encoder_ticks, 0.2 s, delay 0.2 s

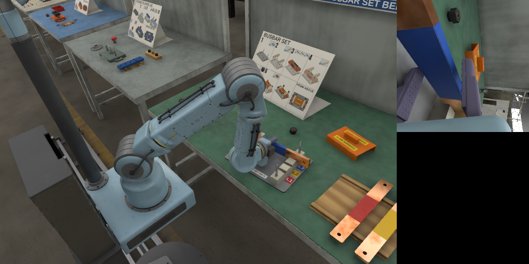R joints 36 52 9 135 -6 -91 107, 547 -149 73, 96 9 -25, 25 3 97, 51. Torso joints 565. Camera -119 -666 824, 42 65 -63, 78 -62 -12
2462,2642,2148,3580,1976,1008,3265,51,565

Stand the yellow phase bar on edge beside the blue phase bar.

2437,2595,2117,3599,1946,1103,3264,51,565
